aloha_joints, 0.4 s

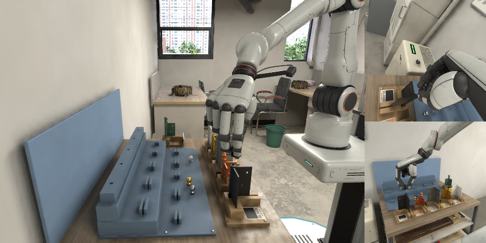R joints -21 1 121 38 35 -79, 521 290 131, 5 7 -100, 57 82 9, 0, tips 21 55 176, 34 80 178, 8 74 177, -14 60 80, -31 60 72. Torso joints 485. Base. Camera 675 801 359, -3 -96 -29, -100 4 0
[-0.370, 0.015, 2.104, 0.669, 0.612, -1.372, 0.00, 0.021, 0.055, 0.176, 0.034, 0.080, 0.178, 0.008, 0.074, 0.177, -0.014, 0.060, 0.080, -0.031, 0.060, 0.072, 0.485, 0.000, 0.000, 0.000]

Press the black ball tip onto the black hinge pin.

[-0.370, 0.025, 2.099, 0.648, 0.614, -1.357, 0.00, 0.023, 0.067, 0.171, 0.032, 0.071, 0.175, 0.008, 0.071, 0.175, -0.014, 0.061, 0.079, -0.031, 0.060, 0.073, 0.485, 0.000, 0.000, 0.000]
